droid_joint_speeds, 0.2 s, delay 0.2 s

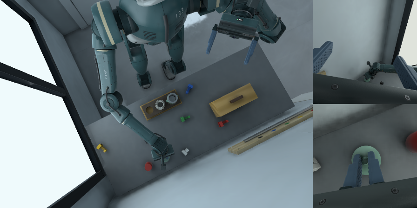R joints 64 20 -76 52 -127 57 37, 669 -180 38, 43 0 -90, 0 -100 0, 12. L joints 70 42 -10 144 -111 84 30, 359 123 577, 76 -64 -7, -64 -74 -20, 110. Torso joints 446. Base. Camera 504 -159 1213, -11 3 -99, 33 94 -1

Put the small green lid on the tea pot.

[0.22, 0.28, 0.06, 0.76, 0.04, 0.53, 0.31, 1.00, 0.00, 0.00, 0.00, 0.00, 0.00, 0.00, 0.00, 0.00, 0.000, 0.000, 0.000, 0.00]
